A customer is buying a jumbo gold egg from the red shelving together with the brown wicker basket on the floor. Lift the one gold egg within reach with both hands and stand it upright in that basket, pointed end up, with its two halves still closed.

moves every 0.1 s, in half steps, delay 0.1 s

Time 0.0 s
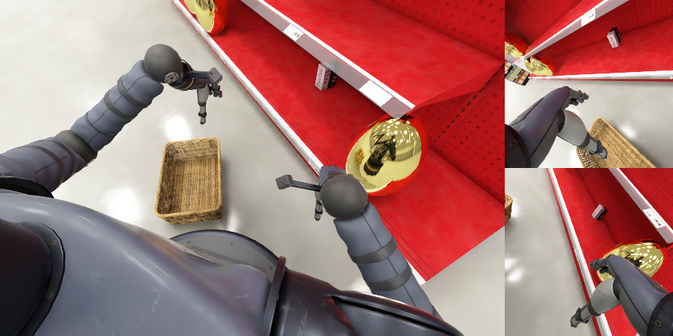C555 R536637322500600500530500595096t515488623i521606624m504606625r487607622l472604602e565622234 L462614386500600500470500405096t515512623i521394624m504394625r487393622l472396602e386603340

hold
Lt505497501i501496499m500499500
Lt529479502i504484493m500489498r499496499
Lt553446491i509470481m501475493r497483493l495495497
Lt549418470i511465473m501463484r494474487l489491494
Lt526426464i509477479m501467481r492469478l486485487
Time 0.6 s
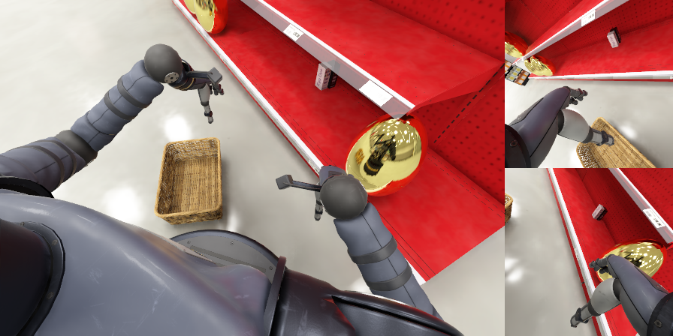C555 R536637322500600500530500595096t515488623i521606624m504606625r487607622l472604602e565622234 L462614386500600500470500405089t559478622i527373613m504375621r486382618l469393601e386603340

Lt502453474m501477482r493476479l487487486
Lt494478486i502494493m501488488l489491489
Lt495490494i501495493m501494492r498494493
Ll496496494
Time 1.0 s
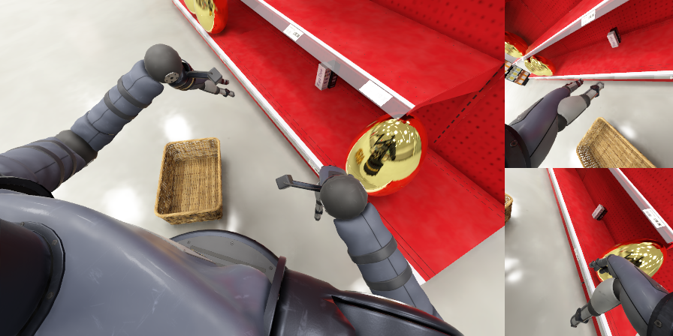C555 R536637322500600500530500595096t515488623i521606624m504606625r487607622l472604602e565622234 L462614386500600500470500405048t570414587i534357597m506344599r477352594l452379586e386603340

Rt505503501i501504499m500501500 Lm500499498
Rt529521502i504516492m500511498r499504499
Rt553554491i508528483m501527492r497517493l495505497
Rt549582470i511534474m501539482r493530483l488512490
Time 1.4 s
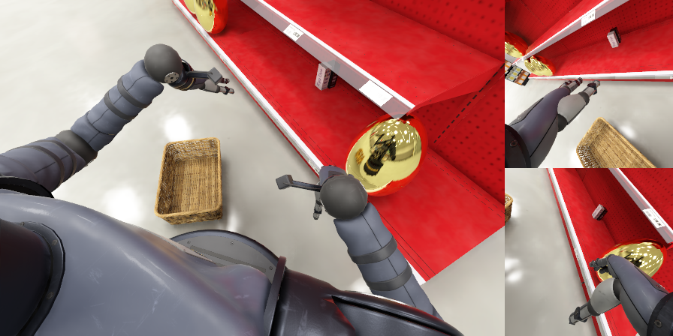C555 R536637322500600500530500595095t546509625i525619618m504619623r486613620l471605602e565622234 L462614386500600500470500405047t569412586i534357597m506343597r477352593l451376582e386603340

Rt527574464i509523480m502538475r491532477l484516484
Rt502547474i505511488r493522481l486514483
Rt494522486i502507491r496512487l490509487
Rt494509495m500502497
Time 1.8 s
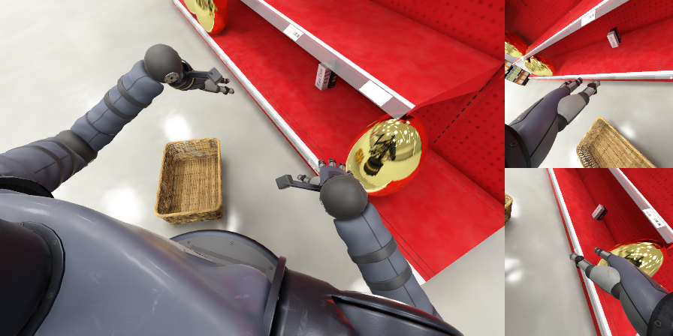C555 R536637322500600500530500595051t572583589i533641600m506656599r477646596l454621587e565622234 L462614386500600500470500405047t569412586i534357597m506343597r477352593l451376582e386603340

Rt497505497i501504495m500500499r500500501 Li500498497m500502503r500501501l500501501
R502498498500502502500t498502499i500502497r500498503 L504500498498500498500t499500500m500503505
R506498497499504506500t498502499i500499500m500499500r501496505l499501498 L513500495498498496500t498499500i500499499m500505506r500502502l500501501
R515496491499506510500t497502499i500497503m500498502r501494507l500499500 L527502489495496491500t497498500i500501501m500507508r500505506l501503504
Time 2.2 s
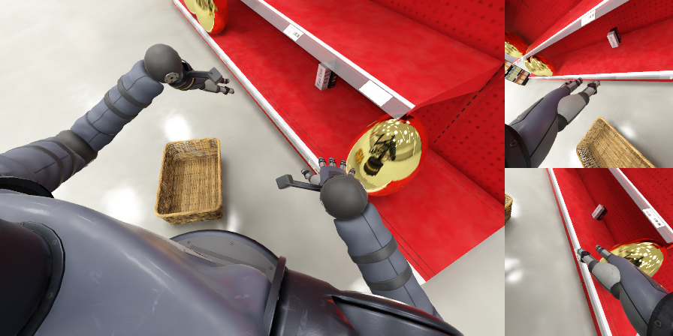C555 R536637321499600500531501595046t569588587i534644596m506653602r477646596l452621586e565622234 L463614386501600499470500405046t568412586i534357597m506345601r477353594l451377583e387603340

R523492488500510516500t497502499i499495505m500494506r501491509l501497503 L542504484491492487500t496497499i499505505m500510510r501510511l502506507
R530490485500516522500t496503499r501491509 L554506479490490483500i499506506m500512511r501510511l502506507
R534490481499520528500t495503498i499495504m500493506r501488510l501497503 L565508474488490479500i499509509m500513511r502512510l502507507
R536488479499520530500t495503498i500497502r501489508 L569508472488488477500t497498499i499509508m500511508r501509508l502506506
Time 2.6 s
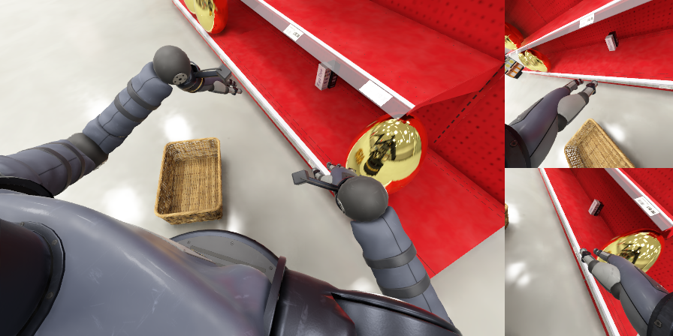C555 R542635318482598501541507591033t564591585i532635606m506643614r479634608l453615592e566620227 L475615381514599492476496403032t564409585i533363604m506360615r478365607l453384591e395607339

R538488480499520530500i500496503m500494504r502487508l501497502 L569508472488488477500t505504501i500501500m500497497r501500500l500501500
R538488480499520528500t497502499i500498501m500497501r502488507l500499500 L569508472486488477500i500500499r500497497l499500500
R538490478499520528500i500499500m500498500r502487507l500499500 L569508472486488477500i500501500m500496497r500499499l499500500
R536488477499520530500i500500499m500500499r501488505l500500499 L569510472486488477500t501501501i500502502m500504503r500501500l500501501
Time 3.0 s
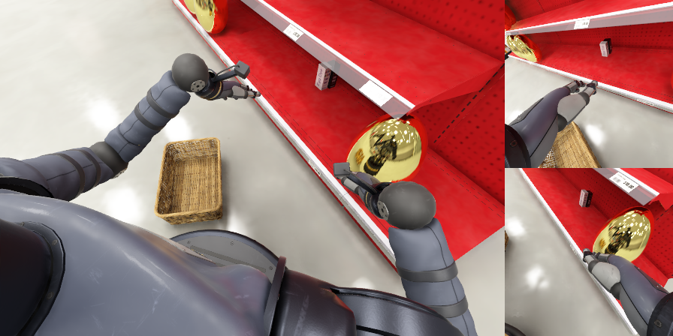C555 R548632314463593504550516585022t560594584i532627612m506633621r481620617l455610597e565618218 L489616375530594485483490402034t568412586i532367606m506358613r479366608l453386593e406613336

R536490479497520530500i500500499m500500499r501489504 L571510473488488477500t499499500i500504503m500506505r500503502l501502502
R540490482497520528500i500501498m500501498r501490503l499501498 L571510471488488477500t496497499i499505504m500507505r500504503l501503502e533512487
R544490482499520528500t510493503i501506494m500509493r497522488l499503496 L569508470486488477500t501500500i500500501m500497498r500500501l501502501e518500500
R550490485499520530500i501507494m500509493 L569508472486488477500i500498499e514494505
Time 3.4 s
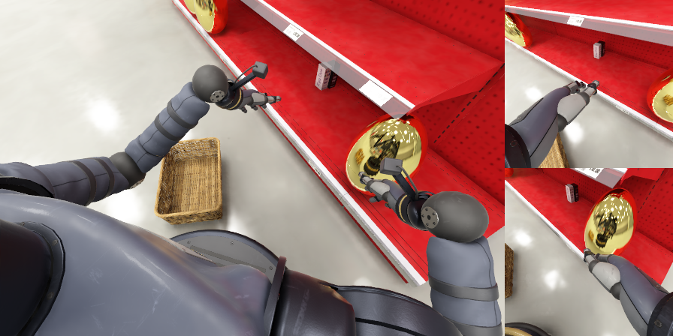C555 R557629310443581511558531575020t561593584i531625614m506630623r481611621l455608599e562618213 L507618368550584479490481402028t567411586i532371610m506364618r479370611l454390596e414616333

R555490489499518530500t507495502i501507494m500508493 L569510472486488477500e515492508
R563490492499518528500t503498501m500507494 L569510472486488477500t500501500m500499499r500500499e522502496
R567490494499520528500m500506494l499503497 L569510472488488477500e534514479
R569492495499520528500m500505495l499503497 L571510471488488477500e541522468
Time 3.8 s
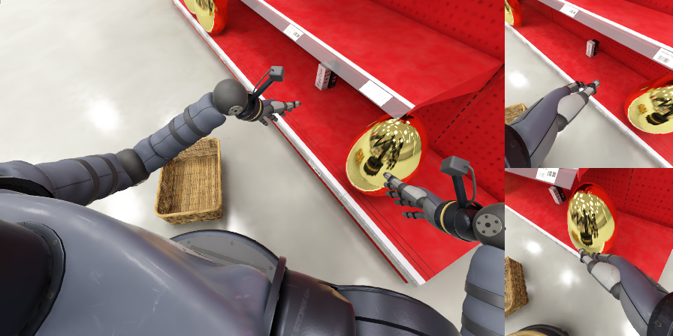C555 R568627308430568519560543568029t568588586i532628612m506636619r479632610l455609598e562618214 L521620362564573476495474404032t569412586i532369609m506360615r479369610l454389595e420616332

R569492497499520528500m500504496l499503497 L569510470486488477500e544524462
R569490497497520530500 L569510470486488477500e544522460
R569490497497520530500 L571510471486486477500e542516464
R569492495499520528500i500503497 L571510471488486477500e534504481
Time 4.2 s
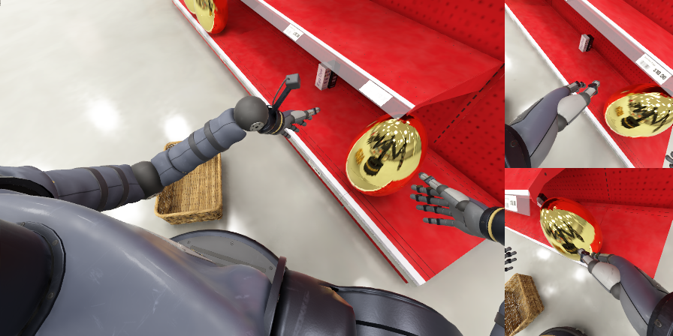C555 R583624308420551530558557558030t569588587i532628612m506637619r479632609l455609598e566617217 L537622356577559476498465406033t569413586i532369609m506360615r479368609l454389595e430620324

R567492494499520528500i500503497 L569512470488488477500e527494495
R560498502500518526500i500503497 L568514478488490477500e526488502
R551510513498516522500 L567520488490490481500e529482509
R536526528498512516500i501503496 L562530508493492487500e533474517
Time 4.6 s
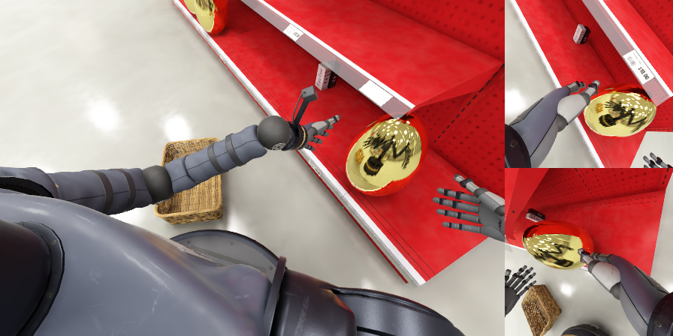C555 R598623308416533543552570549030t569588587i531628612m506637619r479632609l455609598e570615222 L555625350589541479499456410033t569413586i532369609m506360615r479368609l454389595e436618324

R520544544499508510500 L558540526495496491500e534464525
R507556553 L550544539496498496500e535458530
R499556554 L542544544e535454530
R498546544 L529534537e530458523
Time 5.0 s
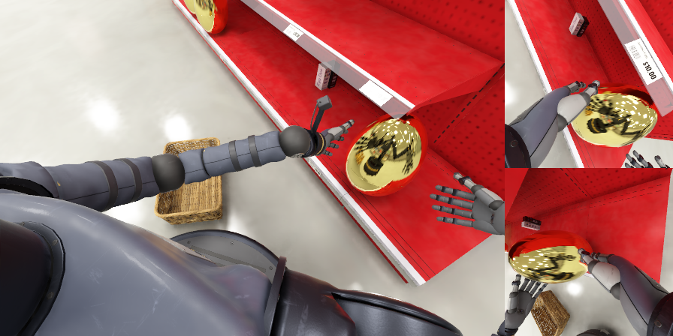C555 R600634319416529545550573547030t569588587i532628612m506637619r479632609l455609598e571617231 L567634357591536480499453412033t569413586i532369609m506360615r479368609l454389595e444609330

R497530530 L518522526e521470512
R498516516 L509510515e514484505
L503504506e506494503
hold
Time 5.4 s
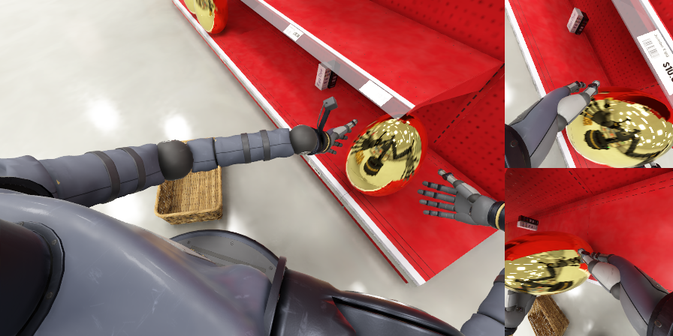C555 R600639323416529545550573547030t569588587i532628612m506637619r479632609l455609598e570618234 L569637361591537480499453412033t569413586i532369609m506360615r479368609l454389595e447605331

hold
hold
hold
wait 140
R497504506 L508504503502502496500
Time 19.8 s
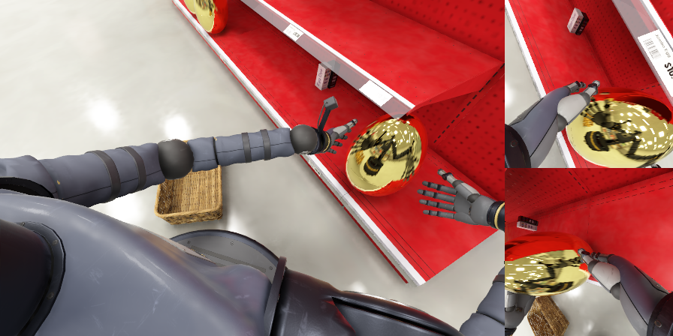C555 R600638323416529545550572547030t569588587i532628612m506637619r479632609l455609598e570618234 L569637361591537480499453412033t569413586i532369609m506360615r479368609l454389595e447605331

R497510514500502500500 L518508506507504495500e514488501
R494518522500502498500 L525514506509506493500e524478502
R491520527500502498500 L529514509509508493500e530476497
R492514523500502498500 L524512504507506495500e529480495
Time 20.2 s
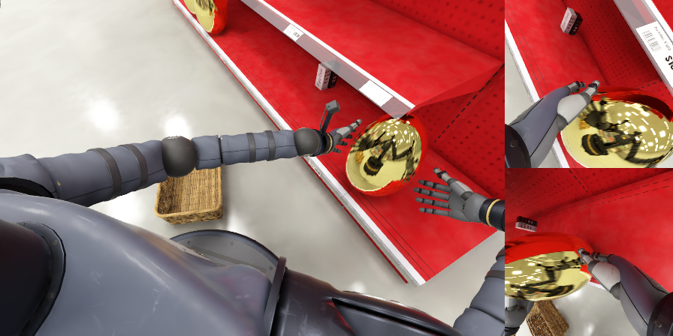C555 R599642328417530547552572546030t569588587i532628612m506637619r479632609l455609598e569619237 L575640362592533477492459409033t569413586i532369609m506360615r479368609l454389595e452601331

R492508517 L516504498e520486496
R493502511 L513500495502500498500e514490497
R491502509 L511502495e512492497
R491502509 L509502493e510492497
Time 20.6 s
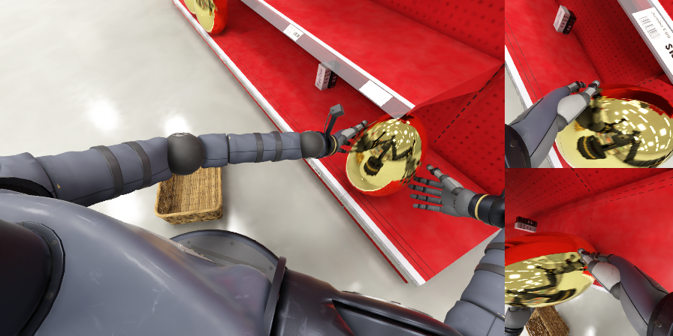C555 R597643331417530547552572546030t569588587i532628612m506637619r479632609l455609598e569620238 L577640362592532477491460409033t569413586i532369609m506360614r479368609l454389595e456599330

R491502511i500503496 L509500491
R491502511i501503495 L511500489t500499500r500502502
R489500511i502503495 L511498487e510490499
R489496509i502501496m500503496 L509494489t500500501m499502502r500503503e508488505
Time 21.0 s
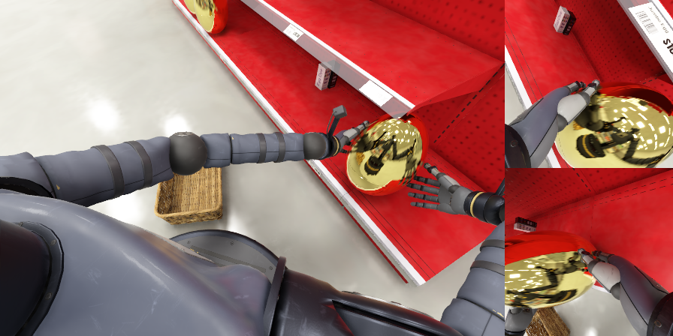C555 R596643332418531548553572545033t569588586i531634606m506637618r479632609l455609598e568620239 L578640361592533479493461408033t569411586i532369609m506358613r479365607l454389595e457597330

R491490507i503499499m500504495 L509488489m499503503r500504504e504494504
R493488505i503497501m501504495 L509486489498504498500t500501502m500504503r500505505l500500501e502496502
R494488503i502496503m501504494 L507486491t500502502m500505504r501506505
Rt502497502i502495504m501503494 Lt500502502m500506504r501507506l500501501
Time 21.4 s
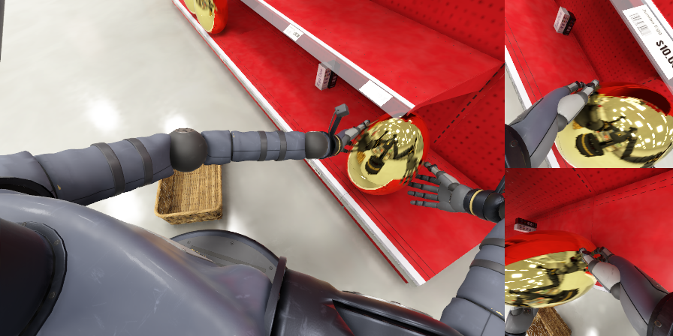C555 R596641333418531548554572544034t567590585i532635603m505642614r479632609l455609598e568620239 L579639361592533479493461408032t568411586i532369609m505358613r478365608l454388595e457596331

R494496503i502494506 Lr502508505
Rm500499501 Lm501506504r502508505
Rt503496503i502493507 Lt501502501r502508505
Ri502492507 Lt501502501m501505504
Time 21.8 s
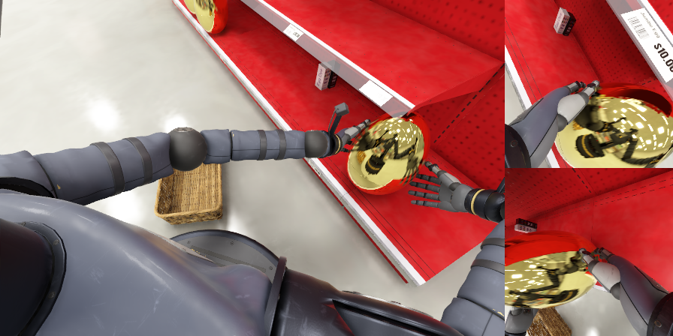C555 R596641333418531548554572544034t568589586i532634606m506641613r479632609l455609598e569620239 L579639362592534479493461408033t568412587i532369609m505359614r478367608l454389595e457596331

R490498503i502491507m500499502 L507494487m501505504r502508506
R484496502 L504494480r503508506
R474496500i503491507 L496494476m501506504
R465496493i503490507 L487494471t501502501r503509506
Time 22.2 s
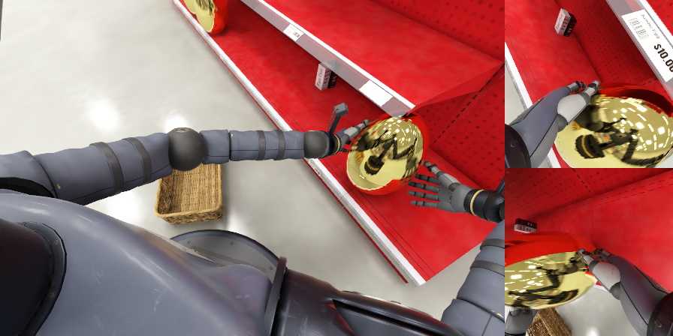C555 R594641332419532549554572544034t568588587i532634607m506641615r479632609l454609597e568621237 L576639360592534480494461408033t568412587i532369609m506359614r479367608l454389595e455597332

R453496487t503496501 L475492465
R443494483i503489507 L464492460m501506505r502509507
R433494482t504496501i503489507 L456492460t501501501r502510507
R425496487t503497501 L447492465t500501501e436520518
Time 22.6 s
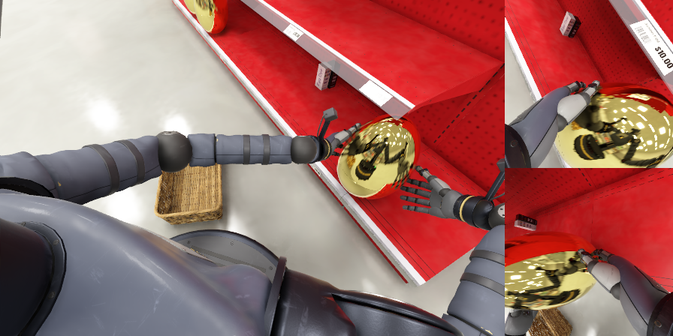C555 R584641327419532549555572543035t569587587i531632607m506641615r479632609l454610597e562624230 L566638356592534480495461408033t569412586i532369609m506359615r479367609l454389595e443603335

R416496494i503489507 L440494474t501501501e430514521
R409496505 L431496483m500506504e424514521
R402498515i504489507 L425496491e418510518
R395498522i504488507 L420496500m500506504r502510507e412502518
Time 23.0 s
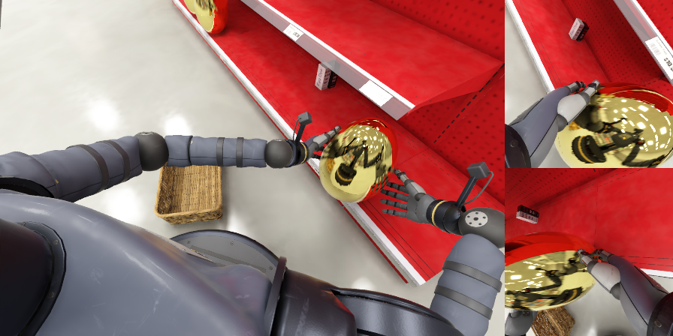C555 R569641327419532549555572543035t569586587i531632608m506641615r479632609l454610597e553627225 L551638356592534480495461408033t569412586i532369609m506359615r479367609l454389595e426606340

R393500526t502499501 L417496506e410498515
R391500528i504488508 L415498506r502511508e408494513
R391498528 L415498506e411490509
R391498528t503498500 L415498506e411486504
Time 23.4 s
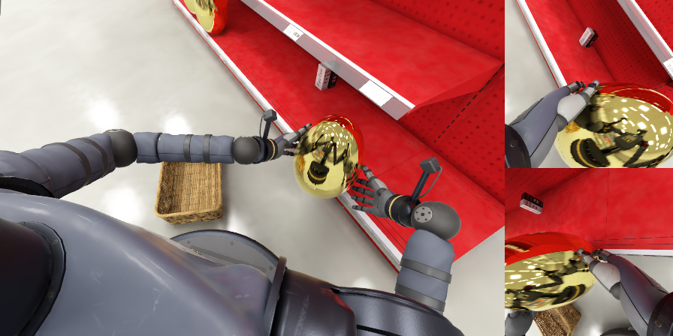C555 R548641332419532549555572543034t570587587i532632608m506641615r479632609l454610597e544632225 L530638360592534480495461408033t569412586i532369609m506359614r479367609l454389595e406605342

R391498528t501499500 L415498508m500507505r503512508e412480500
R391498528 L415496508e414476498
R391498528 L415498508t500501502e416474494
R391498528t501498501i504487508e472508515 L415498508r502513508e419470490
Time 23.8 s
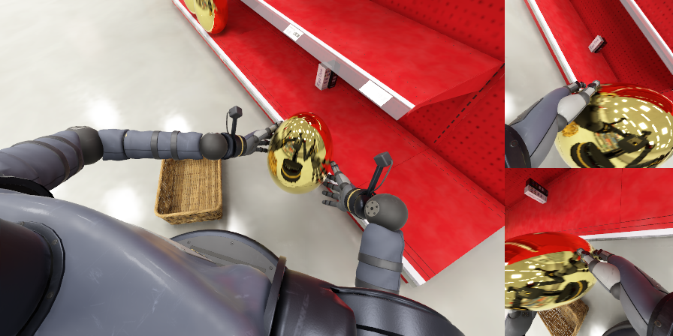C555 R528642336419532549555572543035t571587587i532632608m506641615r479632609l454610597e533635227 L510639365592535480495461408033t569413587i532369609m506360615r479367609l454389595e386600342

R391498530t500499501e493502513 L415498508t500501501e421466486
R391498528t499500500e500502518 L417498506e425462485
R391496528e504504524 L417498506t499500500m500507504
R391496528e501506530 L417496508t500501501r503513508
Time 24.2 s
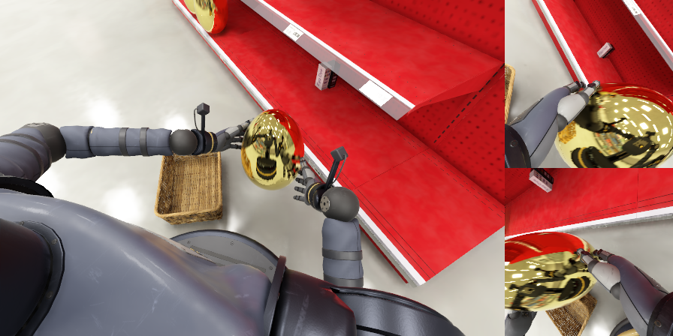C555 R505642342419533549555572543035t570587586i531632608m506641615r479632609l454610597e531636230 L486639371592535480495461408033t569412587i532369609m506360615r479368609l454389595e369593338

R391498528t499500501e507504537 L417498508
R391498528i505486508e516502546 L417498508
R391498528t499500501e519500554 L417498506t500501500
R391496528e516500564 L417498508m500506505
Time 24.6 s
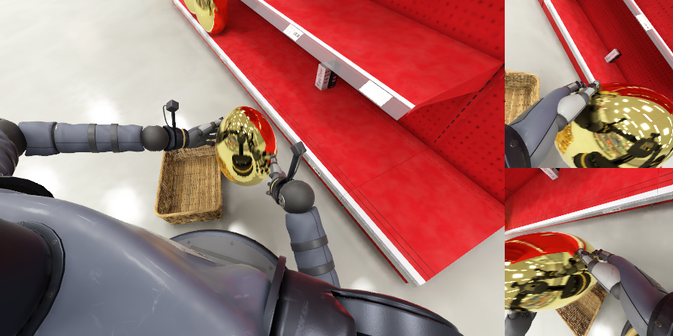C555 R486643346419533549555572543034t570587587i531631609m506641615r479632609l454610597e532636238 L468639375592535480495461408033t569413587i532369609m506360614r479367609l454389595e355583332

R391496526t498501501e509498569 L417500508r503513509
R391498526i506487507e505496575 L419500508
R393496528e491496575 L419500508r503514509
R393496528t499500500e462498563 L419500508t499500500
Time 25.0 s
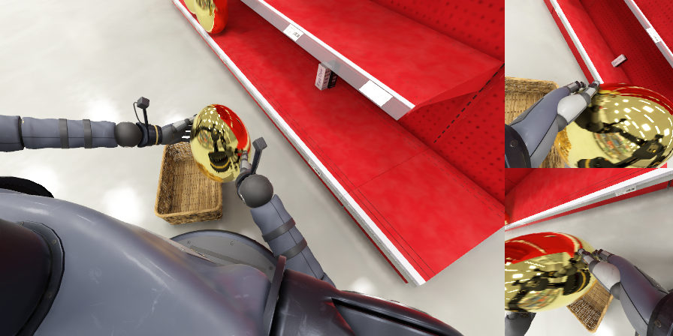C555 R466643351419533549555572543033t568588587i532630609m506641615r479632609l454610597e531636252 L447640380592535480495461408033t568413587i532369609m506360615r479367609l454389595e347572327

R393496526e439500548 L419500508
R393496526e432498544 L419500508
R395496526e450490556 L423502509t500499500m499507505r503515509
R401498525t501500500e473482568 L429502507t501500500
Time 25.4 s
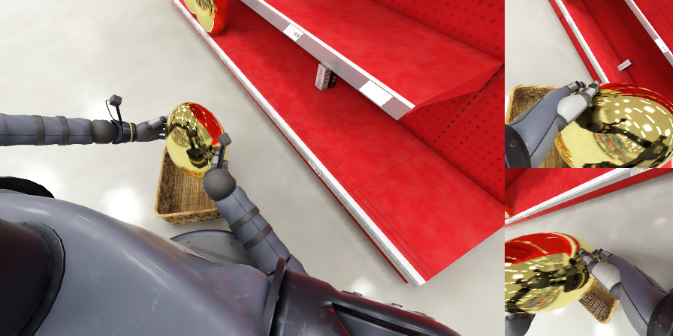C555 R445644356419533549555572543033t568588587i532631608m506641615r479632609l454610597e517636262 L427640384592535480495461408033t568413586i532369609m506360615r479367609l454389595e342566323

R414498522e486480567 L441504504t500499500r503515510
R430498519e492480560 L458504502t501500500
R446498517t501499500e497482548 L472504497t500499500
R463498512e503486536 L488502495t501500500r503516510
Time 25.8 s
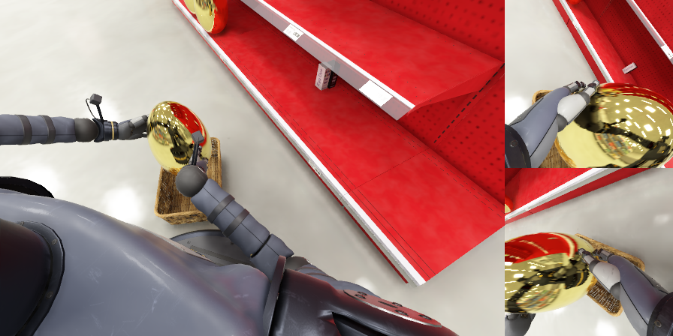C555 R432645359420533549555572543033t568588587i532631608m506641615r479632609l454611597e514632273 L414641387592535480495461408033t569412586i532369609m506360615r479367609l454389595e341564321

R473496507i505487508e506490525 L501502492
hold
Lr503516510
hold
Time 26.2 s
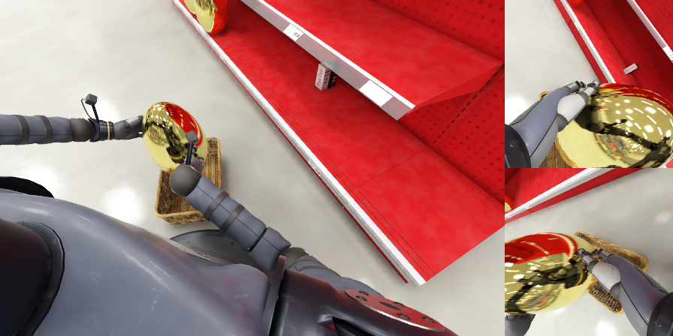C555 R430645359419533549555572543033t569588586i533631608m506641615r479632609l454611596e514631275 L412642388592535480495461408033t569412586i532369609m506360615r479367609l454389595e341564321

Lr503517510
R489496505t501499500 L517500488
R491500505e513496511 L519504488
R491508505506494505500i504486509e519494516 L521514490497510494500
R493520505506496505500e524492518 L525526490r504516510
R493530505e526490521 L527536491496510496500m500507504
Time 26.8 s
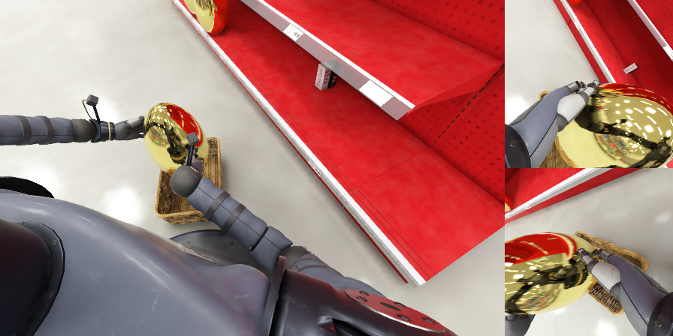C555 R431648359420533551556572542034t569587586i533632608m506641615r479632609l454611596e516630277 L412645388591535479494462408032t569412586i532369609m505360615r479368609l454389595e342566322

R496542504504494504500e526490521 L527546489496510496500
R493548505504494504500e524490522 L525554488497510494500
R491552505t500500501e521486528 L521558488r504517510
R491552505i503485509e515484528 L519560488
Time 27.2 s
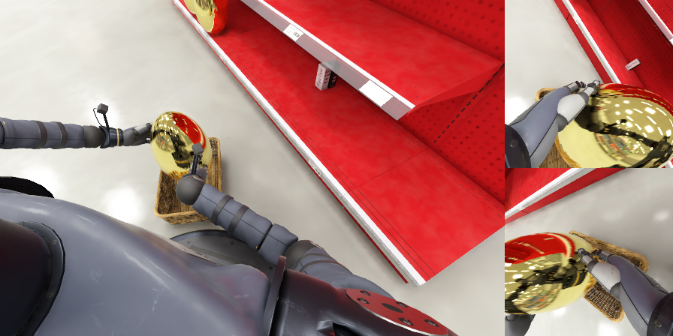C555 R431658359421533552556572541034t569588586i533632608m506641615r479632609l454611596e521629280 L414654388591535477492462408032t569412586i532369609m506360615r479368609l454389595e347573327

R491554507e505492515 L519560488494508495500m499506504
R489552507e494500503 L519558488m499506504
R487548505e488502499 L517556488
R487542507t501499501e488500499 L517550486
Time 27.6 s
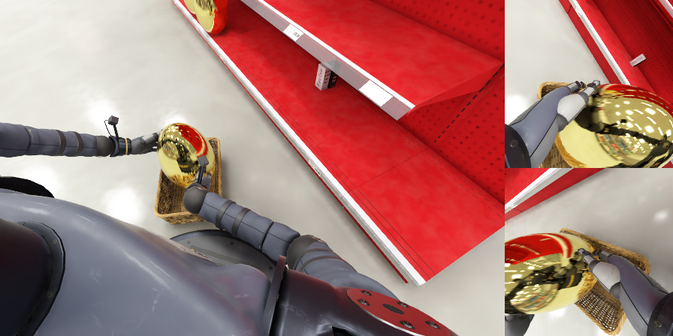C555 R432671359421533552556572541033t569588587i532631609m506641615r479632609l454611596e520629280 L414667388591535477491461408032t569412586i532369609m506361615r479368609l454389595e353582330

R487532507 L517540486m499505504
R487522505 L519532486
R487512507i503486508 L519522488
R487506507t501498501 L517516488
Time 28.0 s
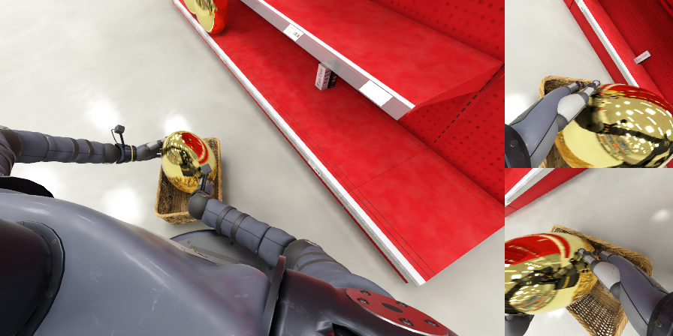C555 R432679359421533552557572541033t569588587i533630609m506641615r479632609l454611596e518630278 L414675388591535477491461408032t569412586i532369609m506360615r480368609l454389595e357588331

R485504507t500499500 L517512486
Rt499500499 Lt500501500
R487500505504492504500i500489506 Lt500501501r502517510
Rt500501500 Lt499501501
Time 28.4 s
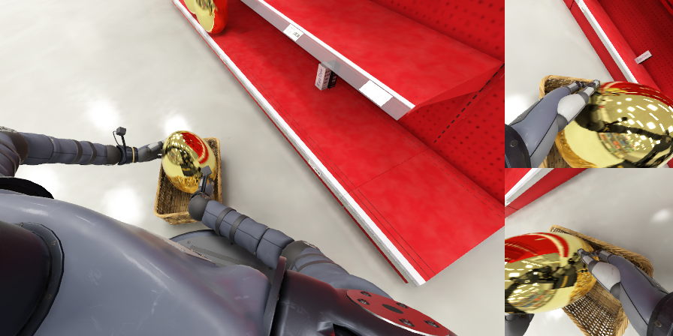C555 R432680359422533552557571541032t568587586i535628610m506641615r479632609l454611596e517630278 L414676389591535477492462408032t569412586i532369609m507360615r481368609l454389595e358589331

Ri499491505 Lr501517510
Lm497505504
Ri499492505
Ri499492506 Lt500501501r500517510
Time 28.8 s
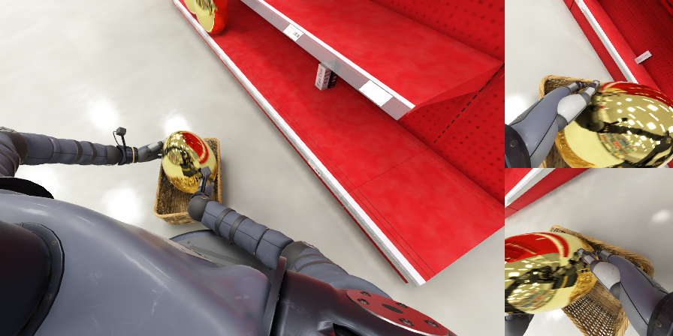C555 R432680359422533552557571541032t569588587i533629609m506641615r479632609l454611596e517630278 L414676389591535477492462408032t569412586i532369609m506360615r480368610l454389595e358589331

Ri499492506 Lm497505504
Ri499492506 Lt499500501m497505504
Rt502498500
Ri500492506
Rt501499500 Lt500501501r501516510
Rt499500500 Lm498504503r501516510
